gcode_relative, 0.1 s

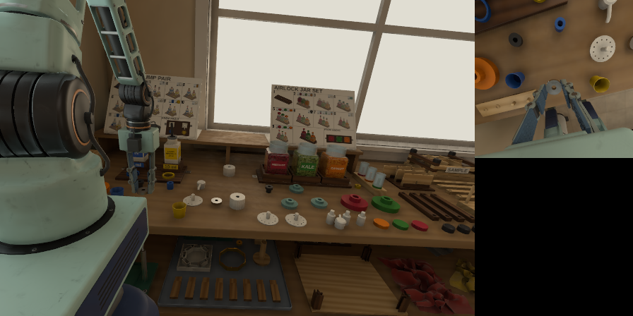R 390 15 935, 0 0 -100, 0 -100 0, 35. Base. Camera -259 -239 1289, 94 -5 -35, -2 -100 8

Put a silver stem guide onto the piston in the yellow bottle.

G91 G1 X18.2 Y-1.5 Z18.7 A0.0 B0.0 C0.0 S0.2
